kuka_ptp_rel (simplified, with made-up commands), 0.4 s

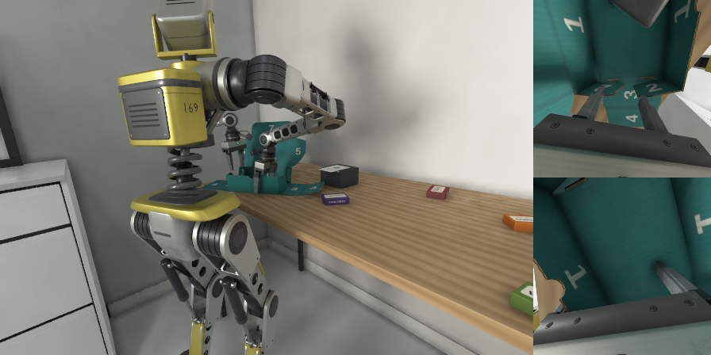R joints 72 21 -102 95 72 -64 -8, 391 -8 16, 1 18 -98, 100 -7 0, 110. L joints 72 41 -86 105 73 -84 -38, 425 148 94, 5 -1 -100, -98 21 -5, 60. Torso joints 425. Base. Camera -520 -507 326, 85 46 -25, 46 -89 -6

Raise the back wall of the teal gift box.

R: PTP_REL {A1 0.01, A2 0.01, A3 0.00, A4 0.05, A5 -0.01, A6 -0.01, A7 0.04}
L: PTP_REL {A1 -0.13, A2 0.04, A3 0.04, A4 0.44, A5 -0.09, A6 -0.17, A7 1.19}
L: GRIP(61.0)
